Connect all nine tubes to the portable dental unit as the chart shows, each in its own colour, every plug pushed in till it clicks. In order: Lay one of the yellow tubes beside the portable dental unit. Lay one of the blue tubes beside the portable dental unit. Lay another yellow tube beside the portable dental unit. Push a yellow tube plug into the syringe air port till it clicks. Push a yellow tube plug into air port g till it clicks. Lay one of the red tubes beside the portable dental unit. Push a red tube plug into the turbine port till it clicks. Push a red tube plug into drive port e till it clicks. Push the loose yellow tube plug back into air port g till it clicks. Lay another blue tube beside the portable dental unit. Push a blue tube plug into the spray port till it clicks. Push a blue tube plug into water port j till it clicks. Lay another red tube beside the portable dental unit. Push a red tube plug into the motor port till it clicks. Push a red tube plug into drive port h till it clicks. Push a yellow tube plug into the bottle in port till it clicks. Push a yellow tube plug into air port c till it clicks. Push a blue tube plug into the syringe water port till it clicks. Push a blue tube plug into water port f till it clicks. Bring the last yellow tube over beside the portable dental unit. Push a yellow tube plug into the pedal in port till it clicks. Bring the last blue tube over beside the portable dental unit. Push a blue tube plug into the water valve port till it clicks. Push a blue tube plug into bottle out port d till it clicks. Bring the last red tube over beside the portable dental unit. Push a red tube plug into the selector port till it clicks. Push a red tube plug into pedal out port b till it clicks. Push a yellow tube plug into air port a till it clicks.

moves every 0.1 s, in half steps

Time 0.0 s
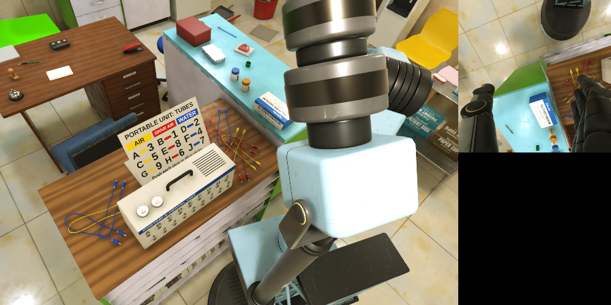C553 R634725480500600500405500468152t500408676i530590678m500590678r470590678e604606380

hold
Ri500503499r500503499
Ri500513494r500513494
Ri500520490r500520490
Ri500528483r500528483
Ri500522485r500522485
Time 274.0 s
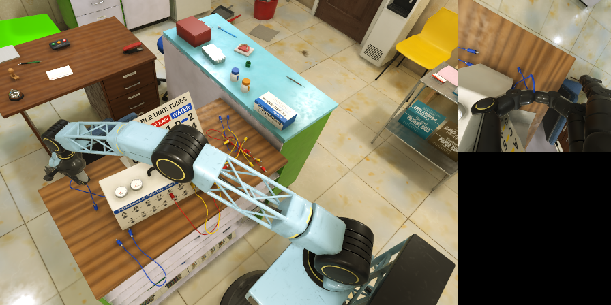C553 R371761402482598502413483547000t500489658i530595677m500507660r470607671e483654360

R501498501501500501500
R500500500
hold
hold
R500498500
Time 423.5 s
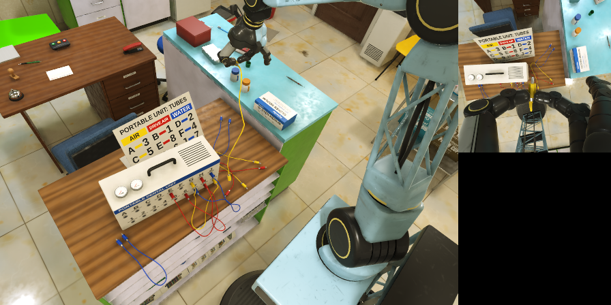C553 R521654458487596525588500547006t500480659i530604671m500509661r470604671e584541352

hold
hold
hold
hold
hold
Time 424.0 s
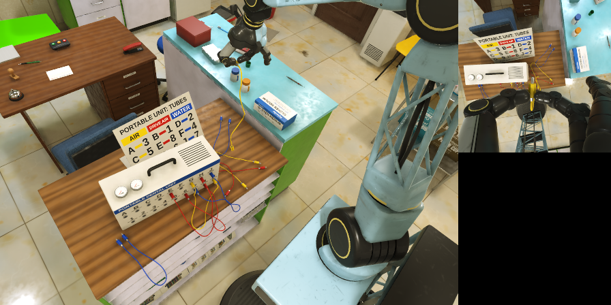C553 R521654458487596525588500547006t500480659i530604671m500509661r470604671e584541352

hold
hold
hold
hold
hold
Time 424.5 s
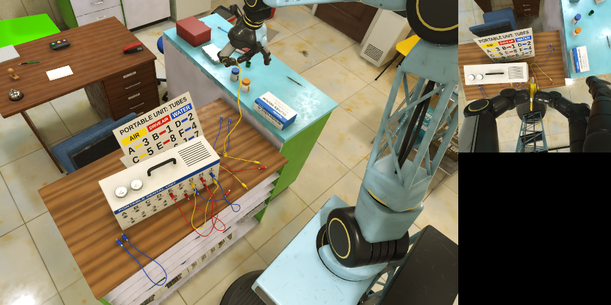C553 R521654458487596525588500547006t500480659i530604671m500509661r470604671e584541352

hold
hold
hold
hold
hold
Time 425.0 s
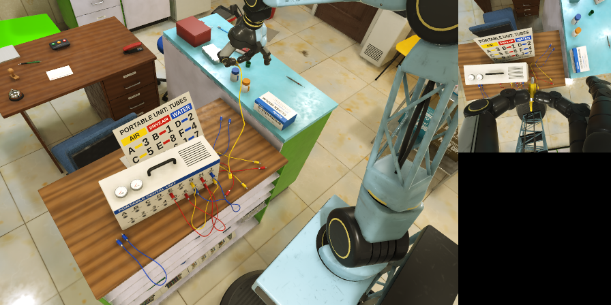C553 R521654458487596525588500547006t500480659i530604671m500509661r470604671e584541352

hold
hold
hold
hold
hold
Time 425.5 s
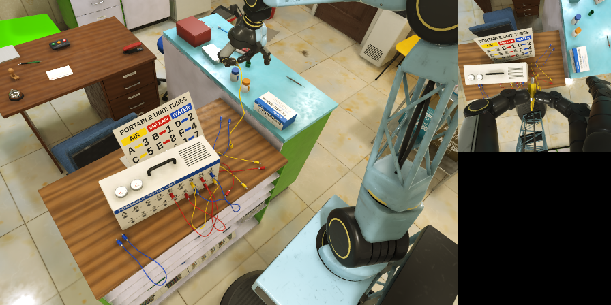C553 R521654458487596525588500547006t500480659i530604671m500509661r470604671e584541352

hold
hold
hold
hold
hold
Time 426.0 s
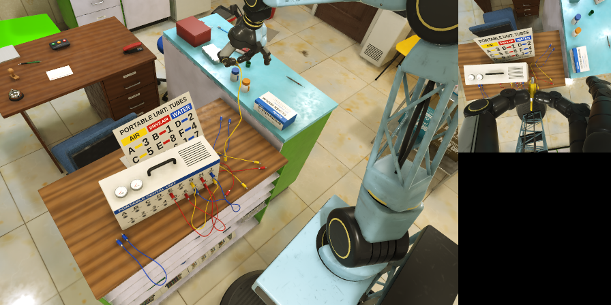C553 R521654458487596525588500547006t500480659i530604671m500509661r470604671e584541352

hold
hold
hold
R500498497
R500496494
